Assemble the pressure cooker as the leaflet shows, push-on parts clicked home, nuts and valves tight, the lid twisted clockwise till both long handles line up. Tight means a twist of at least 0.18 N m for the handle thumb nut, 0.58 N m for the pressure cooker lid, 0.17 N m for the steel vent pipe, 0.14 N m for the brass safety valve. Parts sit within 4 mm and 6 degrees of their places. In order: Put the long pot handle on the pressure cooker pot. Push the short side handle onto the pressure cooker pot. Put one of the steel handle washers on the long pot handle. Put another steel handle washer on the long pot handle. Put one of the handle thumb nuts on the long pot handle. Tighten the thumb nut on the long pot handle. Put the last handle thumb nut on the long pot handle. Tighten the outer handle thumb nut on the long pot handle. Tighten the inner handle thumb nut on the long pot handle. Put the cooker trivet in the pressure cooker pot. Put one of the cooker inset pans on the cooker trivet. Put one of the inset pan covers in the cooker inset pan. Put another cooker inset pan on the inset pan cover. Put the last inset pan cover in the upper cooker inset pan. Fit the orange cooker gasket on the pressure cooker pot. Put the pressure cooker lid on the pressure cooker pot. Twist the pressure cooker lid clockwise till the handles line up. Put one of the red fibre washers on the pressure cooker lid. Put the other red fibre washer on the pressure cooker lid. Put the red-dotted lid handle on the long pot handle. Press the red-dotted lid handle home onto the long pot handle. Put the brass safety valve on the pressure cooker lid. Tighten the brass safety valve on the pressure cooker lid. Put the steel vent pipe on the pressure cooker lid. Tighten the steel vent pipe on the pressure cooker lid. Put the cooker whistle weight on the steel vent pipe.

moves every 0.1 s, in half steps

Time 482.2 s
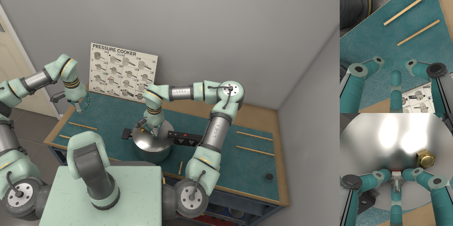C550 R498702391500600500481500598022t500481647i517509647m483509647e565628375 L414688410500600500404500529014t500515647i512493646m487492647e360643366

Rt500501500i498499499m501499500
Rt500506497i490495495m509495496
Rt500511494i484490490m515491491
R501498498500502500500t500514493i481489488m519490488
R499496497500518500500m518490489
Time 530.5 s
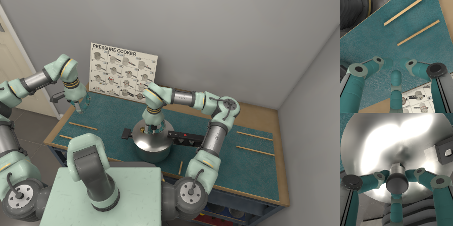C550 R497700390497600500544501410015t500483645i517512645m492505642e567649378 L414688410500600500404500529014t500515647i512493646m487492647e361643367

R504486498t502532479i468468467m515491490
R504480498t502532479
R504476498t502532479
Rt502532479i469468468m514492490
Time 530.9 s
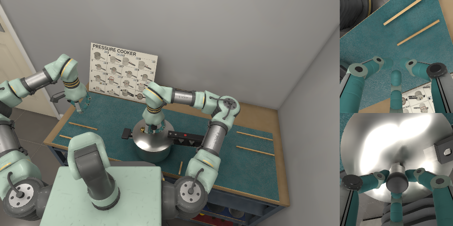C550 R497699390497600499544501410015t500482646i517511645m493505643e568649378 L414688410500600500404500529014t500515647i512493646m487492647e360643366

R501478498t502531480i470469469m513493491
Rt500529482i466479473m525486477
Ri466479474m523486479
Ri467479474m522487480
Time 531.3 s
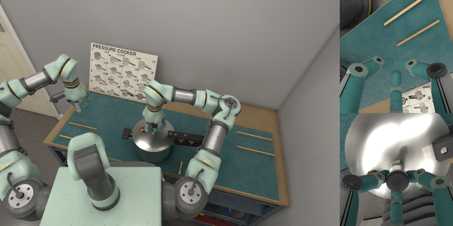C550 R497697390496600500544502410014t500483645i514513645m494504641e568647378 L414688410500600500404500529014t500515647i512493646m487492647e360643366

Ri471476475m521488482
R504494498i473475476
R504492498t500528483i474475477m521489483
hold
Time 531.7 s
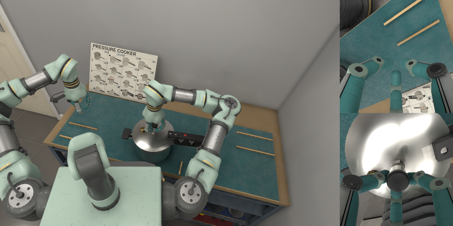C550 R497697390496600500544501410013t500482646i513514645m494503641e568647378 L414688410500600500404500529014t500515647i512493646m487492647e360643366

R502492497i475474477m520489483
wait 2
R502490497i476473477m519490484
R502488497
hold
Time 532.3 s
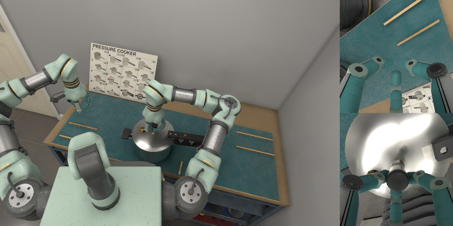C550 R497696390496600499544501410013t500482646i514513645m494503641e568647378 L414688410500600500404500529014t500515647i512493646m487492647e360643366

hold
Rt500515492i485487490m510495493
Rt500501500i499500500m501500500
Rt500499500i501501500m499501500
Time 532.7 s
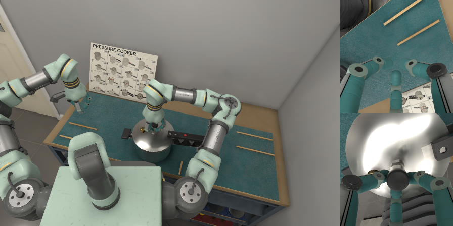C550 R497696390496600500544501410016t500481646i515515646m494503641e568647378 L414688410500600500404500529014t500515647i512493646m487492647e360643366

Rt500498500i502501500m498501500
Rt500497499i503501499m496502500
Rt500492499i508502500m489506502
Rt500491500i510501501m486508504
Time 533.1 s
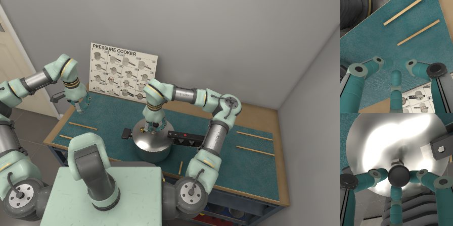C550 R497695390496600500544501410028t500475646i520516645m487507642e568646378 L414688410500600500404500529014t500515647i512493646m487492647e360643366

Ri508500501m487508504
R501498498i504499501m490506503
hold
R501500498
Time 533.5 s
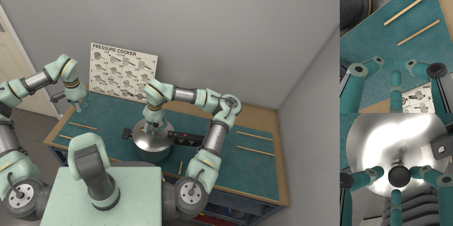C550 R497695390496600500544501410043t500470646i526516647m476514646e568646378 L414688410500600500404500529014t500515647i512493646m487492647e360643366

R503504499501500498500i500499500m498501501
R504506501
R503508502501500496500
R503508502
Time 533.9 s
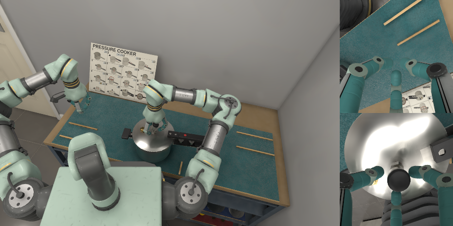C550 R498697390498600500544501410044t500470646i526515647m474515647e567647378 L414688410500600500404500529014t500515647i512493646m487492647e360643366

R503508502501500496500
hold
hold
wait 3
R503498499495500507500
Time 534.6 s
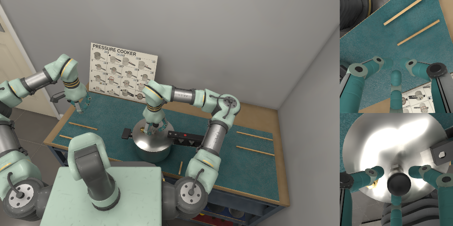C550 R498698391500600500544500410044t500470646i526515647m474515647e567647378 L414688410500600500404500529014t500515647i512493646m487492647e360643366

R504496501491500513500
R508494503484502523500
R509492504481500528500
R511492505477500533500
